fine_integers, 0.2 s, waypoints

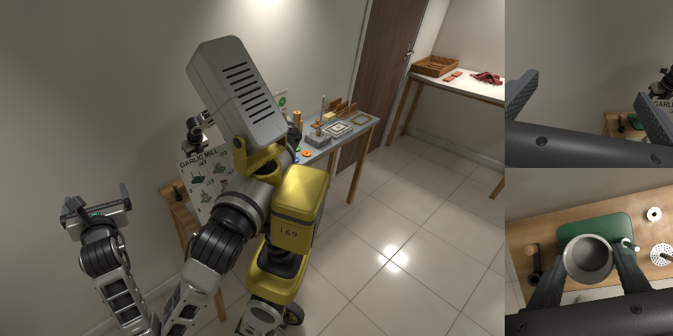R 513 -310 151, 28 -14 -95, -45 -89 0, 52. L 393 223 439, 79 -60 -7, -61 -79 -8, 110. Base. Camera -169 489 898, 34 -70 -63, -91 -41 -3
51317,-30983,15067,29552,-6972,4690,5198,39270,22311,43874,19173,-7362,18402,11000,0,0,0

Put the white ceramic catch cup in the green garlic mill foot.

51020,-31511,15067,29509,-7098,4683,4197,39430,22157,43875,19116,-7429,18343,11000,-2,-4,21
